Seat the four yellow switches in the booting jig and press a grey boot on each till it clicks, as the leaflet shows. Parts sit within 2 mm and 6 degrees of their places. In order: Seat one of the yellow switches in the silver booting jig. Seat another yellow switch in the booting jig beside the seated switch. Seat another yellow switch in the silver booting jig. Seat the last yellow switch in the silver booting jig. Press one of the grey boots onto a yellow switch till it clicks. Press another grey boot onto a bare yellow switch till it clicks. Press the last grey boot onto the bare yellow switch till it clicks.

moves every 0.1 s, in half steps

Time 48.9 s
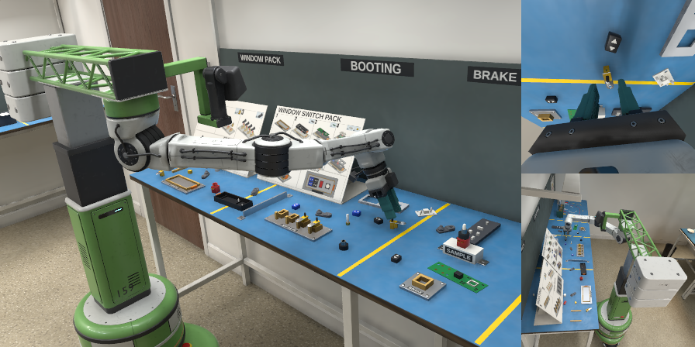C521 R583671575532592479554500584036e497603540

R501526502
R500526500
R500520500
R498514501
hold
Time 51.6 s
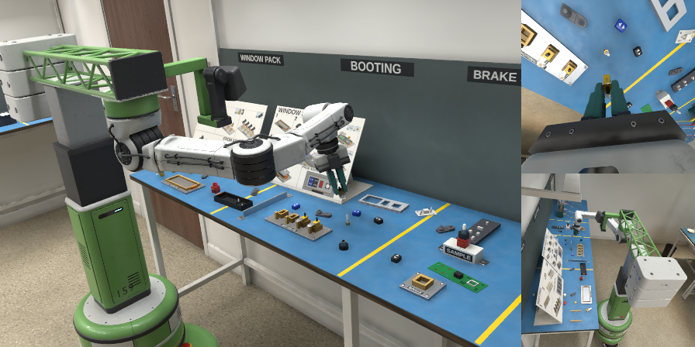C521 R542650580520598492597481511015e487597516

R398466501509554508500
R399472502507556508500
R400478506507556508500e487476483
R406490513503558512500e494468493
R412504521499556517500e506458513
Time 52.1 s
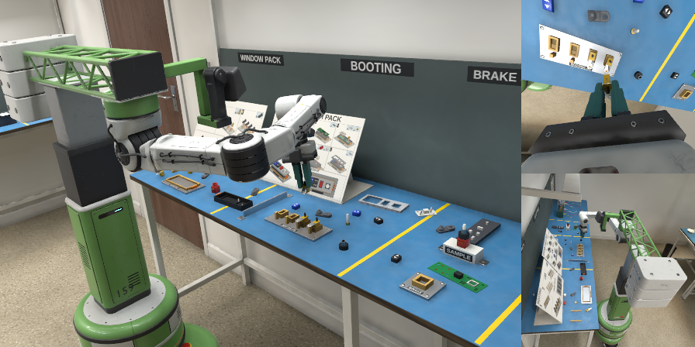C521 R519644581510599490593487467015e483592510

R432526537492554523500e526480540
R448542551486550529500e545494570
R470562563482544530500e554506591
R487570564481538528500
R500574556483530522500
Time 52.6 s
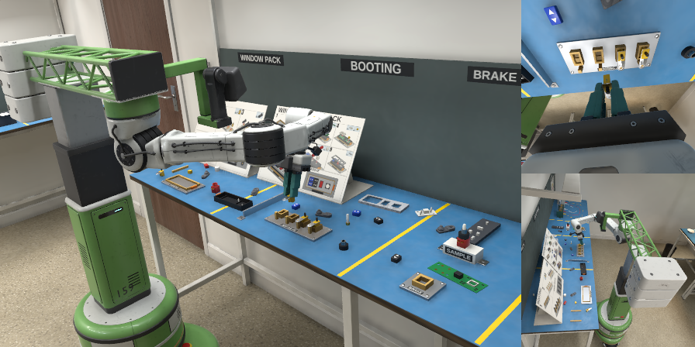C521 R507658595477595478571500429015e493591528

R504566543487522514500
R502546522493510506500
R502526508499504502500
R502512499500500500500
R500508500
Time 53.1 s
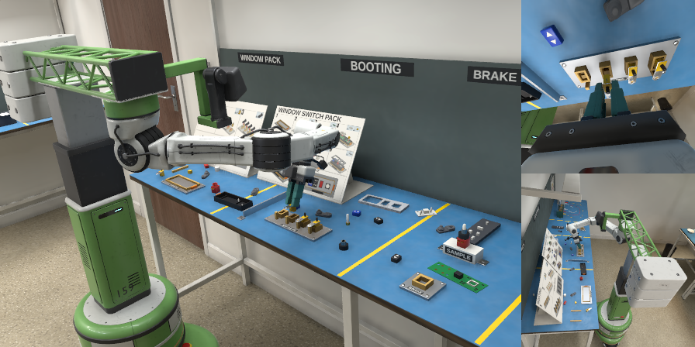C521 R508668599471593475565500424015e497599537

R498504501
R498502501
hold
R500500500
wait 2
R498504499
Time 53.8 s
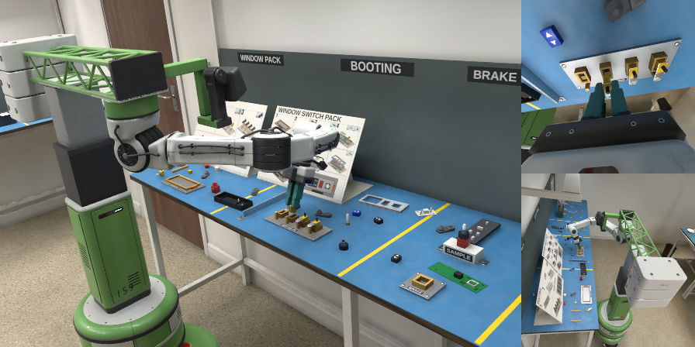C521 R508668599471593475565500424015e497599538

R497510497502500501500
R497514497
R499516498502502501500
R501516502
R503516503
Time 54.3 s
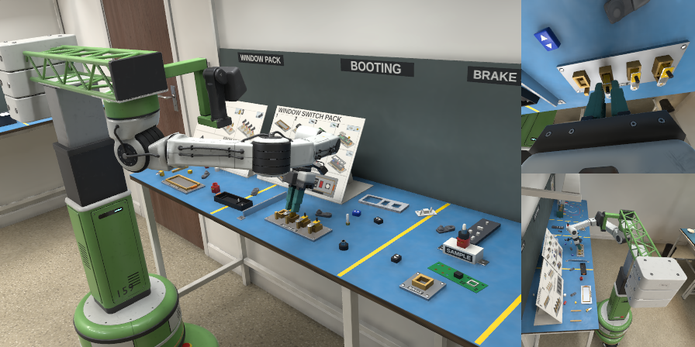C521 R508672599470593477565502424015e496602537

R503514503
R500514500
R499512498
R499508498
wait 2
R500500500
hold
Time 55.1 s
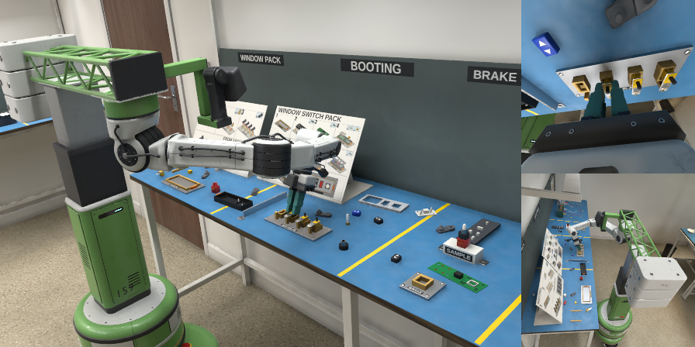C521 R508674599470593477565502424015e497603537

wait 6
R500500500500500500521
hold
hold
hold
hold
hold
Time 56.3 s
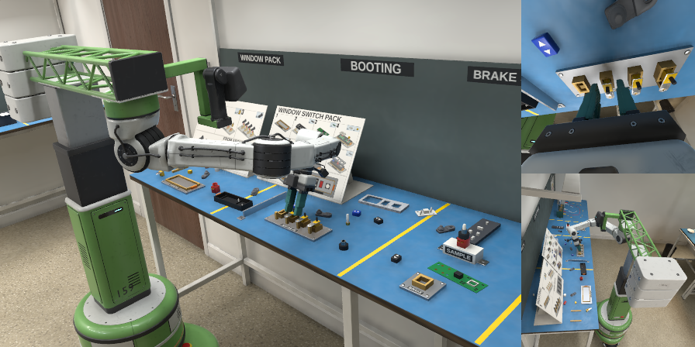C521 R508675599470593477565502424035e497603537

hold
hold
R500496500
R500488500
R496476501502498499500
R488454503504490501500
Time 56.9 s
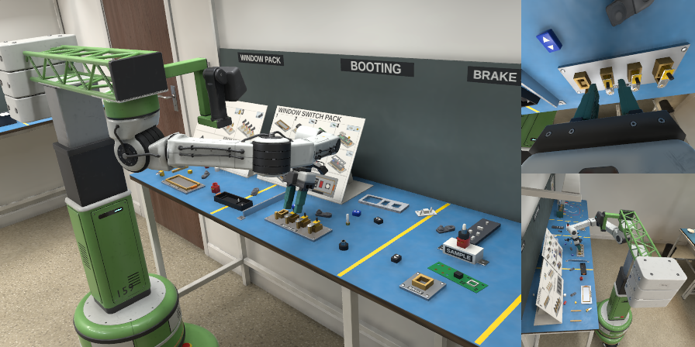C521 R508671599471593478566503425036e497602537

R476438509507478504500
R450440523514462506500
R426456532519450507500
R409470539519446507500
R405482544517448508500
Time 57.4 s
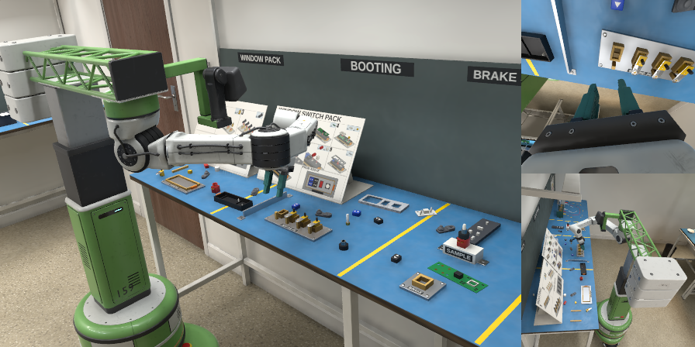C521 R491659607474594480589515457036e496597536

R402490549517448508500
R402492551517448508500
R401494554517448508500
R402498556517448508500
R403500560516448506500
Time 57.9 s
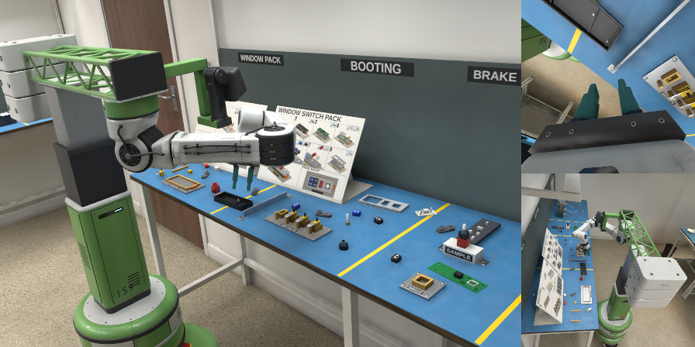C521 R465658621478596482597523505036e500600549

R406500563516446506500e509532589
R407502567516446506500e502550601
R412502569516446506500e495550610
R417504572514446504500e489532614
R422504575514446504500
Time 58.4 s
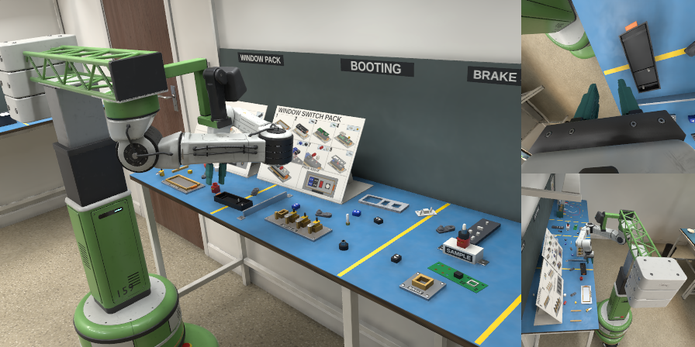C521 R442659639482597485581523553036e500609576

R425504580516446504500
R431502585515444502500
R438502587513442502500
R443502590513442502500e457506602
R450502594513444502500e451514596
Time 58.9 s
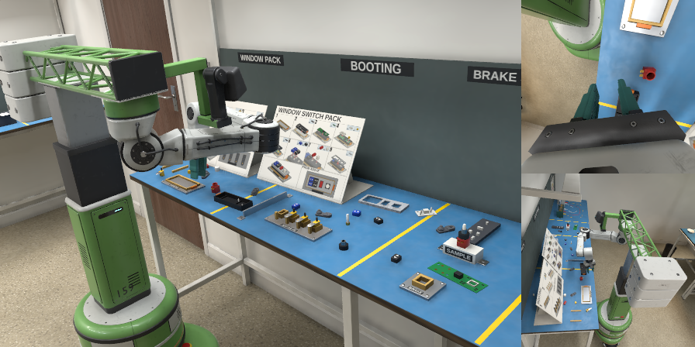C521 R427659659486598488547517586036e491610605

R453502595513444500500e446506593
R458502598513444500500
R460500599513442500500
R463498600510442499500
R463498600510444499500
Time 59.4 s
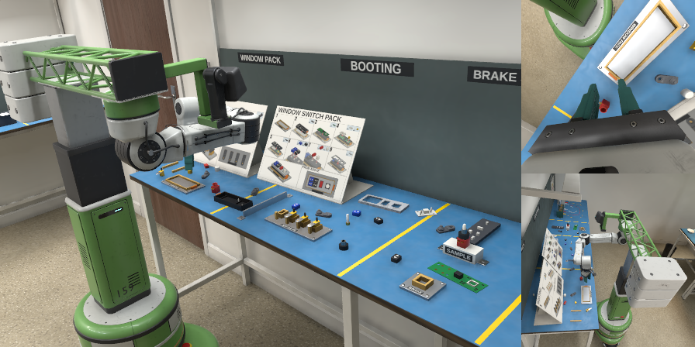C521 R414660687491599492492508599036e476608628

R463496602510444499500
R463494602510444499500
R459492602510442497500
R451492598510442497500
R443488592510442497500
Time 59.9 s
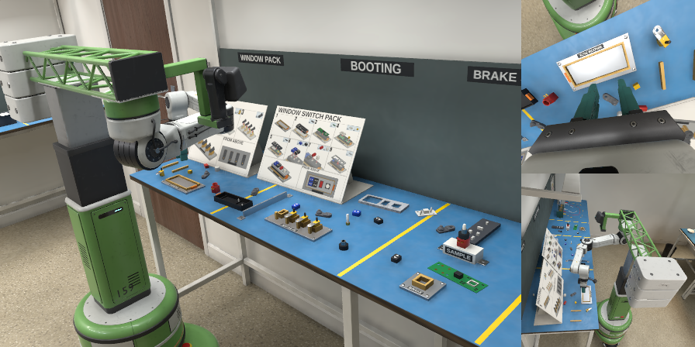C521 R404658711495600495448502585036e455603646

R432484582508444498500
R419486572507444496500
R410492562507446496500
R408514548505450496500
R416536533505458496500
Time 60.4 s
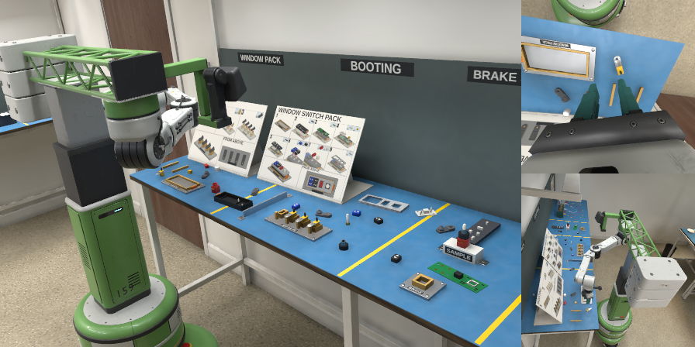C521 R380658729499600498412500547036e424599657

R444556516503470497500
R475558507504482499500
R494542502
R500522500
R502508501
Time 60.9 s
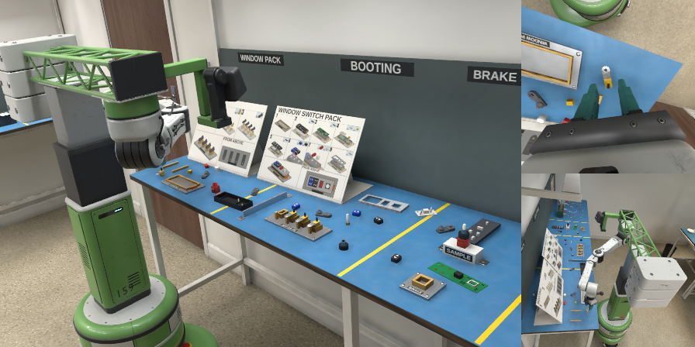C521 R375669730500600500407500536036e415605658

hold
R500500500
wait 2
R500500500
R500506500
R500516500500502500500
R500526500
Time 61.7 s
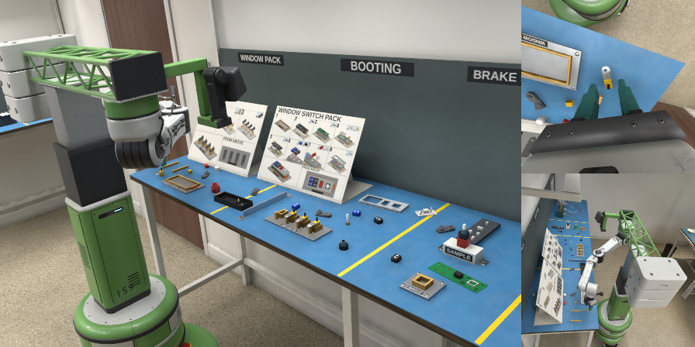C521 R375670730500600500407500537036e415606658

R500530500500502500500
R500530500
R502528501
R502522499
R500514500
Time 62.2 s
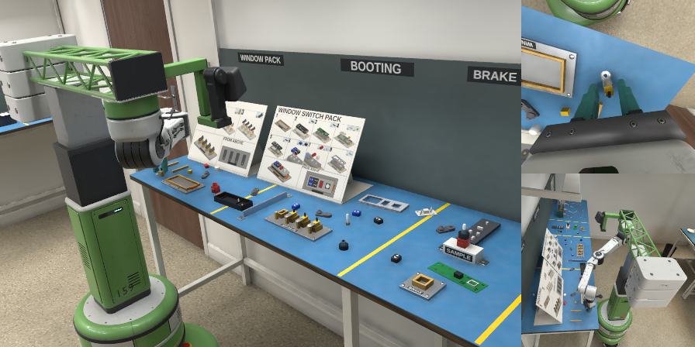C521 R376678730500600500407500538036e414609658

R498506501
hold
hold
hold
R500500500500500500464
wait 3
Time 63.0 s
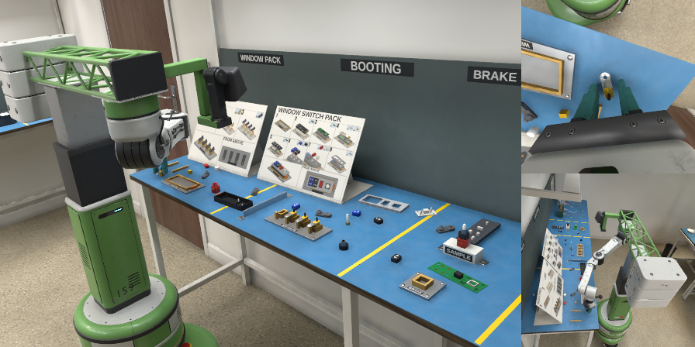C521 R375679730500600500407500538032e413610658

hold
hold
R500498500
hold
R500494500
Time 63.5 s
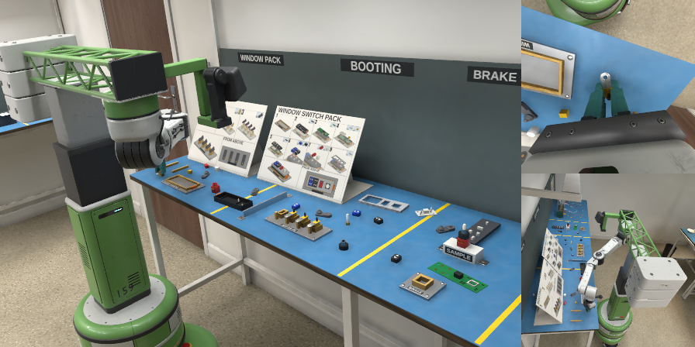C521 R375679730500600500407500538015e413610658

R500488500
R503466495
R511436488
R531424472
R556432448
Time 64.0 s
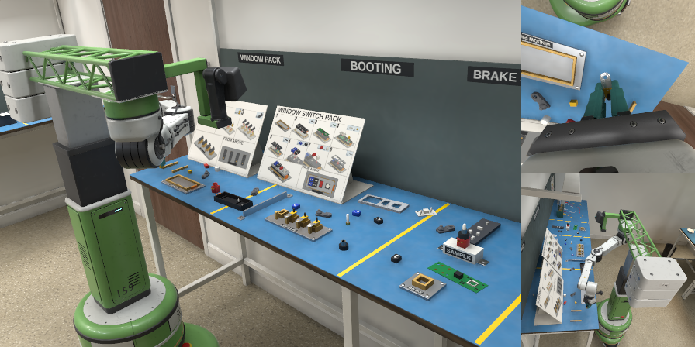C521 R378667728500600501407500538015e422604657

R575450428e630488468
R587468414498502501500e635494456
R592482407e632498445
R594492402e627502434
R592494400e616508427
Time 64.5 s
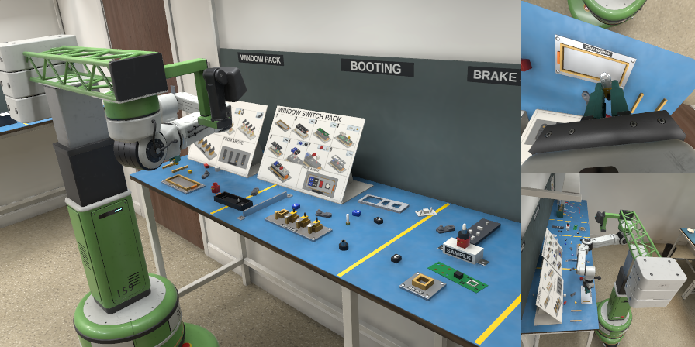C521 R398659709500600501408500538015e456602645

R591500398496502499500
R589504397
R586508396498502501500e591538405
R583508392498504501500e582556397
R578508390498504501500e571548394
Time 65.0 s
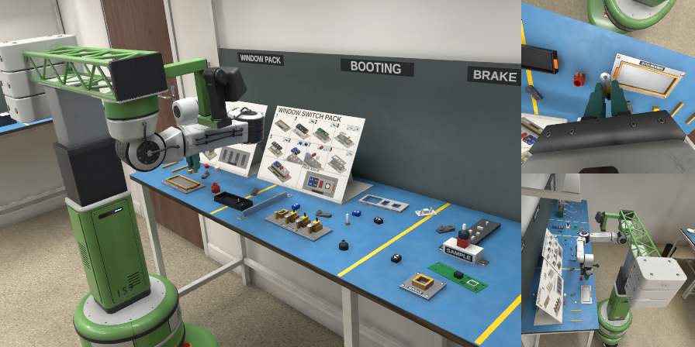C521 R423660679500600501408500540015e482609622

R571506388498504501500e567524387
R566506383498504501500e561514380
R558506379498506501500
R551502375498508501500e546482372
R547498374498510501500e538472366
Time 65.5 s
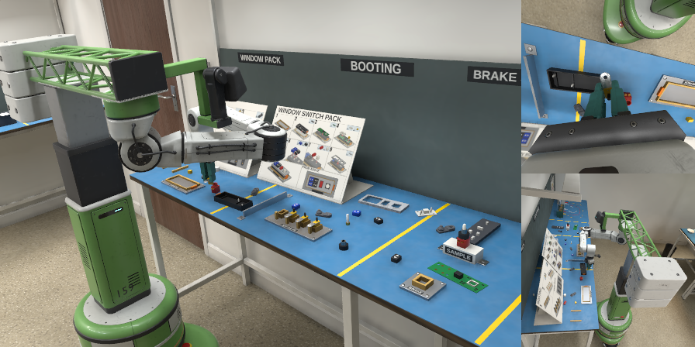C521 R439661649500600501411499545015e497611590

R548494373498514501500
R559488381498516501500
R576482395498518501500
R593478412498520501500
R609478431498520501500e476488361
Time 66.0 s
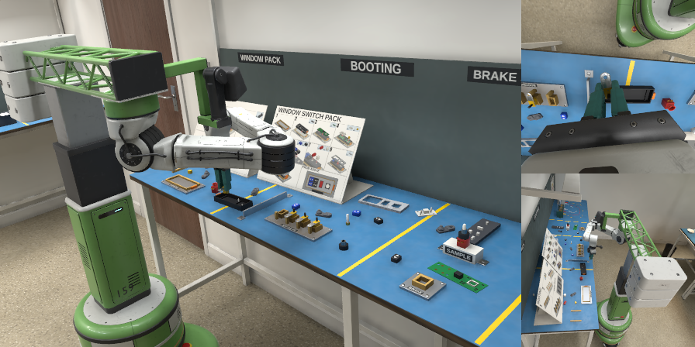C521 R454658623500600501417499556015e499606550

R620480448498520499500e473492387
R626486461499520498500
R628498469499520498500
R626518476500520500500
R610538483500518500500
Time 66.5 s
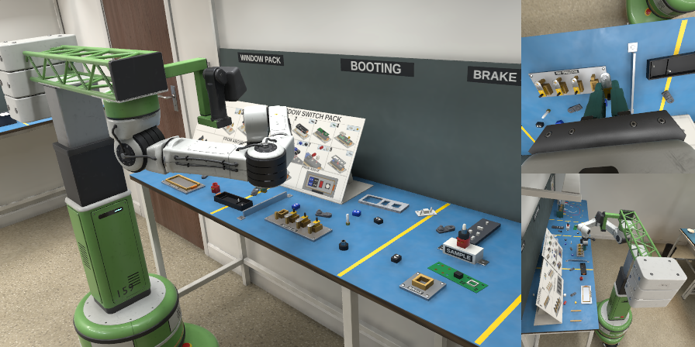C521 R489656610499600500430500571015e493605528

R574560491499514498500
R539564497499508498500
R515546500
R504524501
R499512502
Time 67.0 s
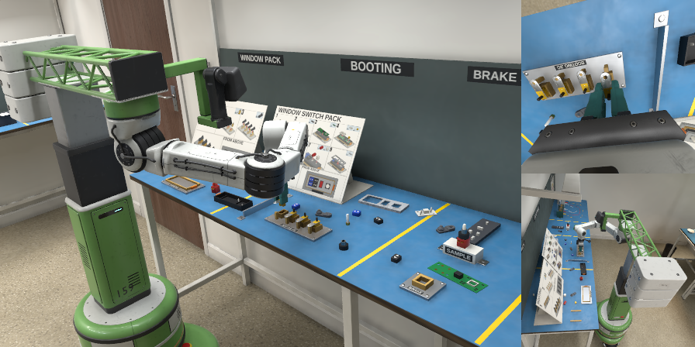C521 R500668608500600500435500576015e492611527

R499508502
hold
hold
R500500500
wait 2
R497504497
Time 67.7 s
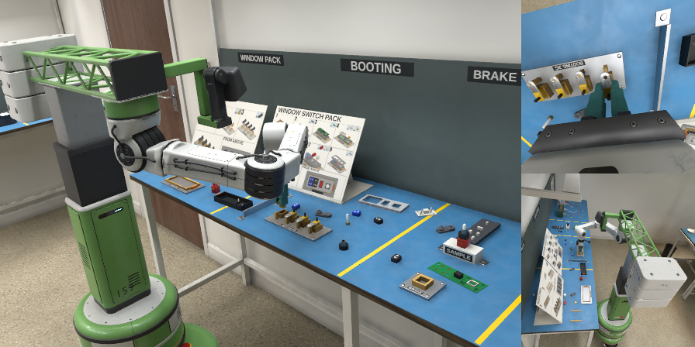C521 R500670609500600500434500576015e492611527

R494510495499500498500
R497516497
R499516498
R502516501e498514501
R503514503e499514502
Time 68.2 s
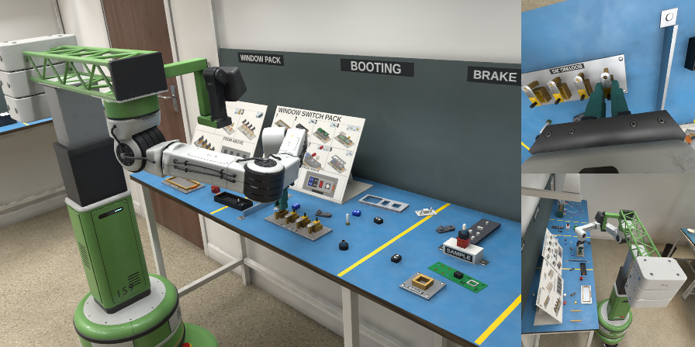C521 R500673608500600500434501576015e491613526

R503516503e499514504
R500514500
R500512500
R500508500
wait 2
R500500500
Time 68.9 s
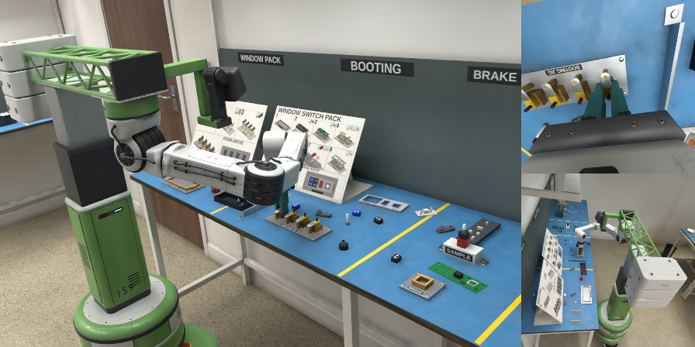C521 R500676609500600500434501576015e491616527

hold
hold
hold
R500500500500500500539
hold
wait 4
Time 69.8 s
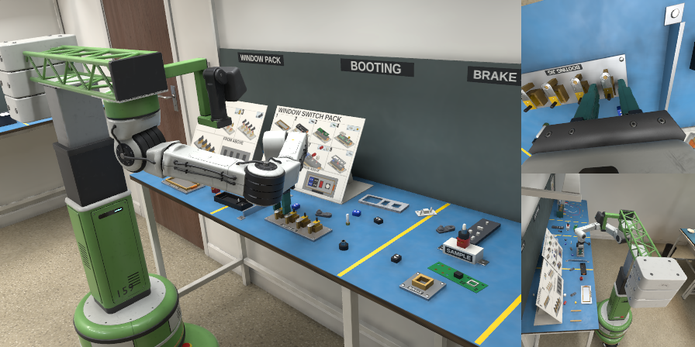C521 R500676608500600500435501576040e491616527

hold
hold
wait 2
R500496500
R500488500
R498470501
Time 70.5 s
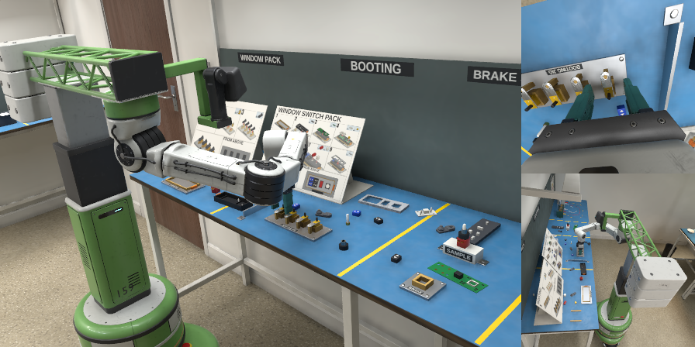C521 R500675608500600500435501576054e491615527

R495438506502502499500
R488416522505508496500
R471416552511514488500
R456432584516518483500e526476553
R443460604522520481500e528494575
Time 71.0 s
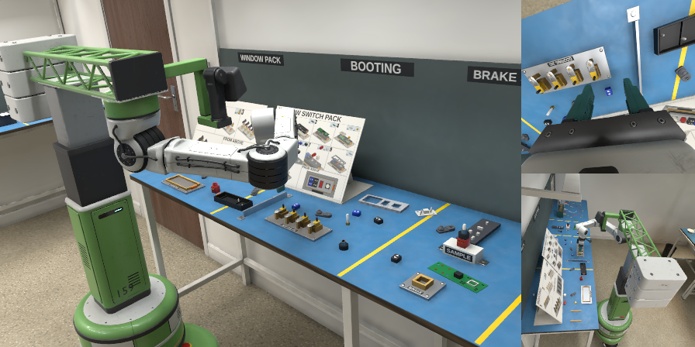C521 R494657618508599506441499581054e495606533

R437486612523522485500e527506594
R431502614524524489500e523518606
R427508613522524496500e518524611
R424512610520524503500e510528614
R421514608519524507500e501528618
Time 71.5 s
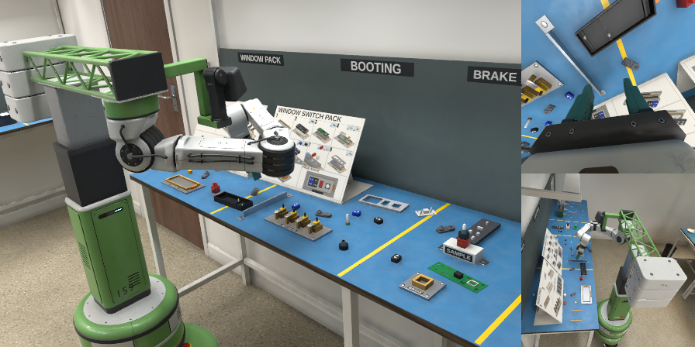C521 R476657648518596522459487590054e500610560

R419512607516526512500e492530621
R416512606513526515500e483530622
R416510606511526516500e475528620
R416510606511528518500e465528616
R416512606509528518500e458526612
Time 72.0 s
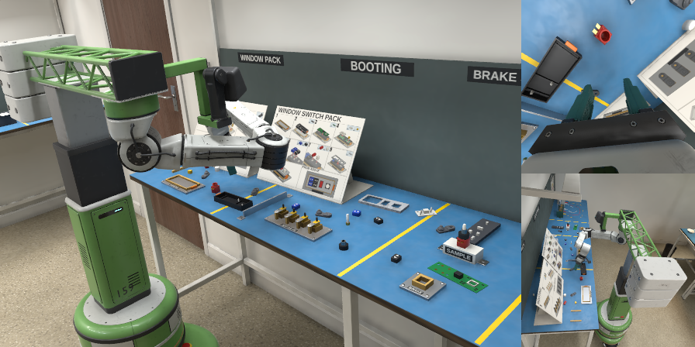C521 R455660676513595529485473595054e495618592

R418512605506526521500e450524608
R421512606499524525500e443524604
R424512603494522531500
R427514600488520537500
R432516595483518540500
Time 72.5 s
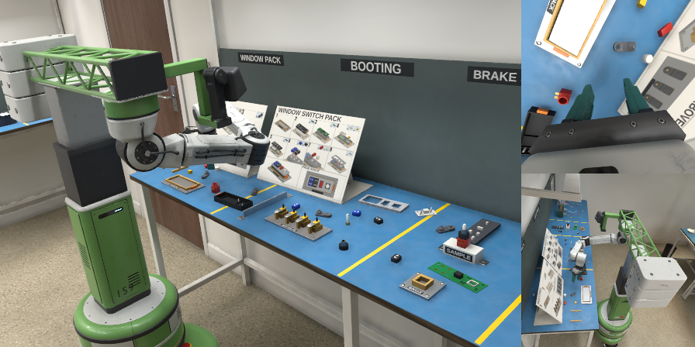C521 R434664703495597524512476596054e479623620

R437518585479514544500
R447520570479512542500
R465524550482510532500
R480526531488508522500
R494520514
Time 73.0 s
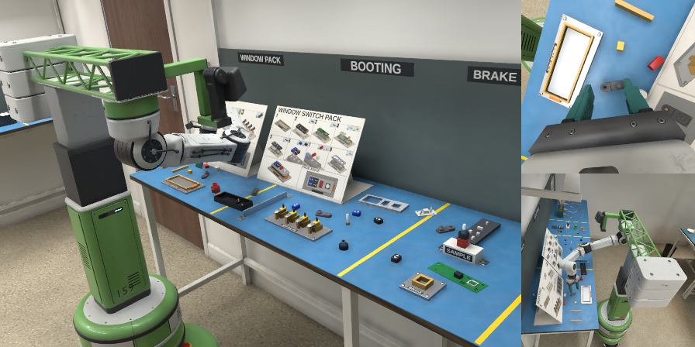C521 R422670719467594509526500596054e464626635

R499512504
R502506501
hold
hold
hold
R500502500500500500514
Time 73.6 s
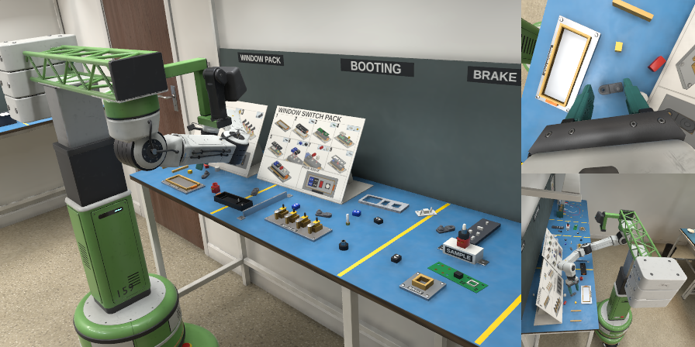C521 R422671719466593509527500596054e463627635

R500506500
R500512500
R501516502
R501522502
R500526500
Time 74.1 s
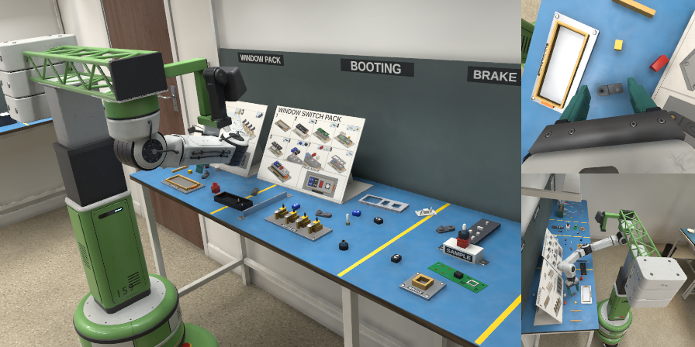C521 R422675720466593509527500596068e462628635

R502526499
R502526499
R500520500
R498514501
R500506500
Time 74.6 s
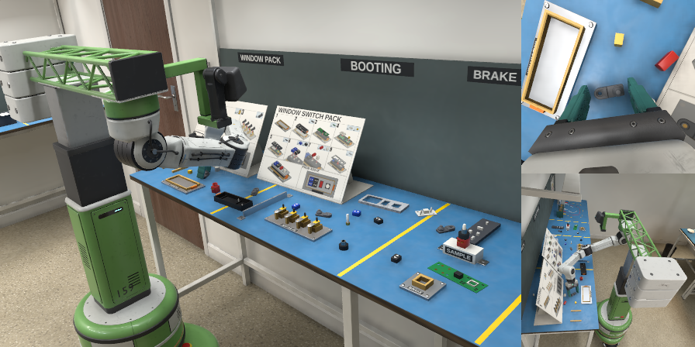C521 R422681720466593509527500596068e462630634

hold
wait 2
R500500500500500500460
R500500500500500500460
R498500501500500500460
R498498499500500500460
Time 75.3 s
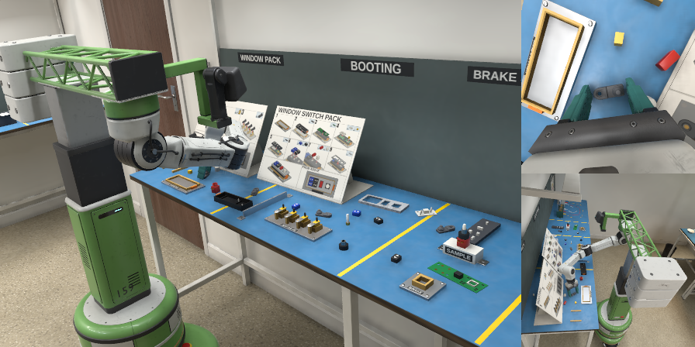C521 R422681720466593509527500596057e461631634

R499498498500500500460
R502500499500500500490
R500496500500500500490
R500486500500500500490e498502501
R500464500
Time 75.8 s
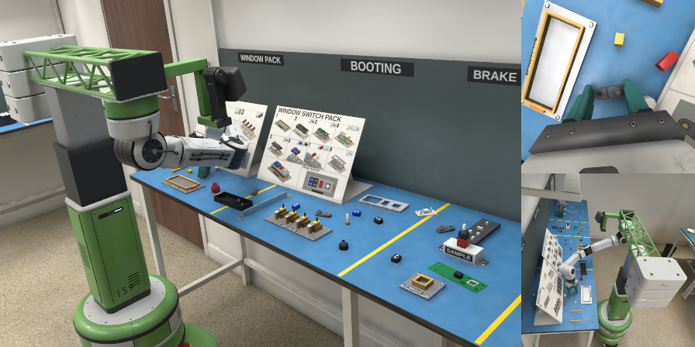C521 R422680720466593509527500596053e462631634

R501436498502502499500
R508410483504506493500
R517398464508508485500
R526408440514510477500
R537430418516514470500e569474438
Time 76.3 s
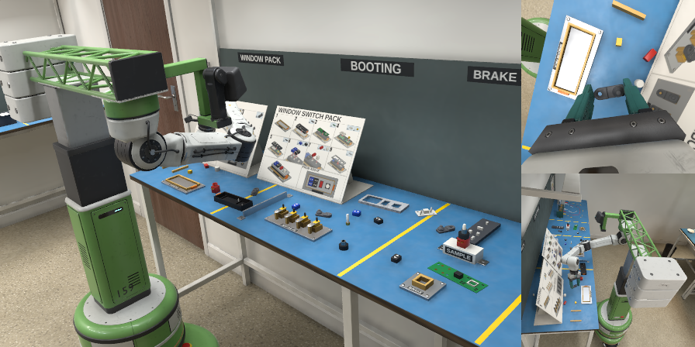C521 R425659713476595517532491594053e472622629

R546452399516516468500e570484425
R550470392512516469500e564488421
R552486387509516474500e559494416
R554494384506516479500e555498409
R557498381502516485500e555480403
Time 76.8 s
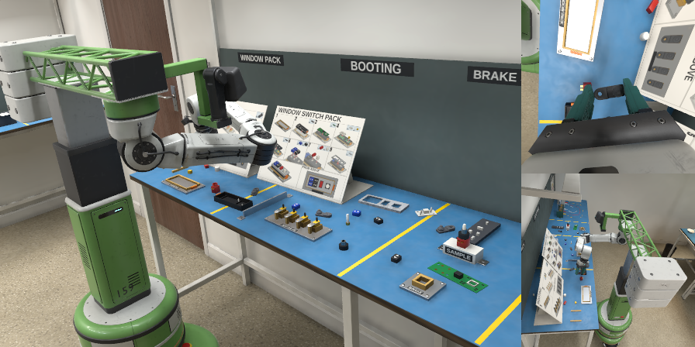C521 R437651688501595530539472588053e488620608

R561498380499516488500e549468398
R563500382496516493500e543472390
R566500385496516495500e541462376
R569502388495518497500e530468373
R574500389493518498500e516482370
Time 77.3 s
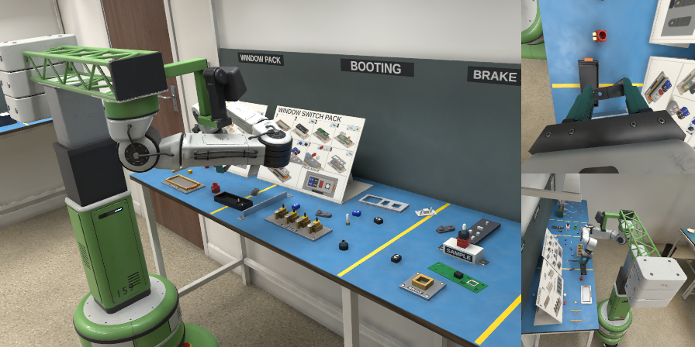C521 R455651655515595528550469580053e499612577

R577500392493518498500e505496367
R580500395495518497500e493502362
R584502401494518502500e482506361
R587502404495516510500e468512363
R586504410495514520500e458524371
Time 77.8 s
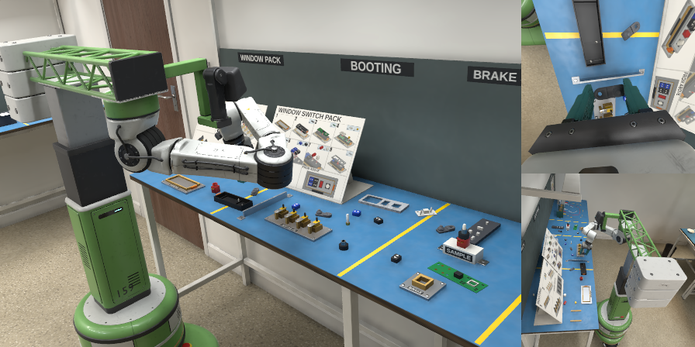C521 R476651628516596521563474573053e497613541

R585506419501512531500
R577516430504510541500
R568528439508508548500
R552542456510508543500
R534558473509506531500
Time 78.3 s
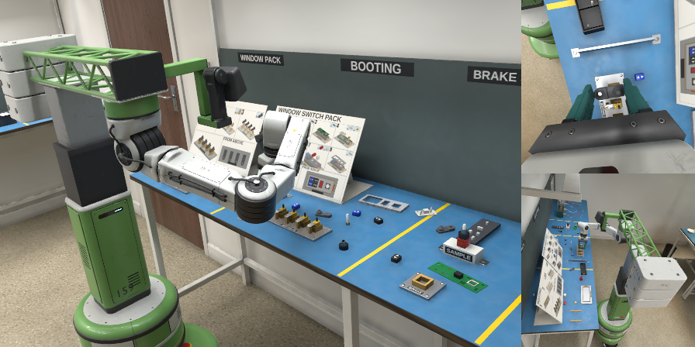C521 R495657610483595525575495566053e484624519

R517556487504504515500
R507536496500502506500
R502518499
R498510501
R500506500
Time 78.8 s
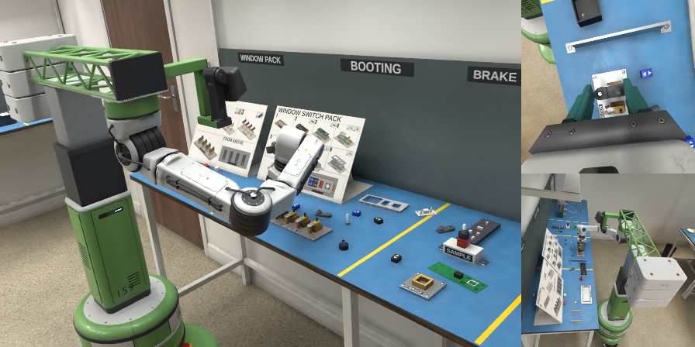C521 R497666609477593527576500565053e481630518

R500504500
hold
hold
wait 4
R498506501502500499500
R498512501
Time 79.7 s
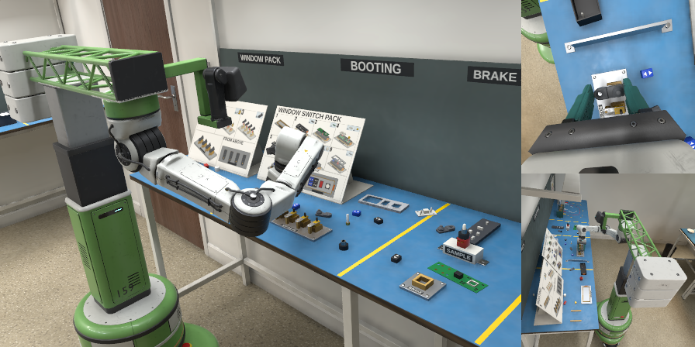C521 R497667609477593527576500565053e481631518

R498516501e494514502
R501516502498500499500e497512505
R499516502491500492500
R499514502483500486500
R498510501483500486500
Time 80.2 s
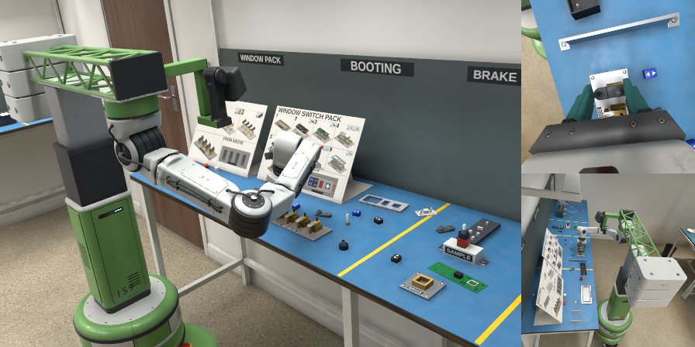C521 R497671609482596522576500565053e481631520

R500506500489500491500
R501502498497500497500
R503500495505500503500
R501500498514500511500
R499502502519500515500
